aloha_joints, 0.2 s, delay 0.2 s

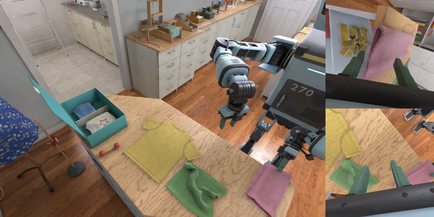R joints 113 40 -102 93 99 -86 -8, 500 -224 227, -1 0 -100, -86 51 1, 46. L joints 78 18 -120 118 5 -98 30, 377 65 17, 78 3 -62, 62 1 79, 64. Torso joints 503. Base. Camera 1064 -94 818, -51 -50 -70, -71 71 0
[1.354, 0.306, -2.102, 2.068, 0.088, -1.708, 0.521, 0.58, 1.973, 0.700, -1.779, 1.617, 1.732, -1.495, -0.145, 0.42, 0.503, 0.000, 0.000, 0.000]

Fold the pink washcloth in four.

[1.353, 0.308, -2.103, 2.071, 0.086, -1.709, 0.522, 0.47, 1.973, 0.700, -1.779, 1.617, 1.732, -1.496, -0.145, 0.42, 0.503, 0.000, 0.000, 0.000]
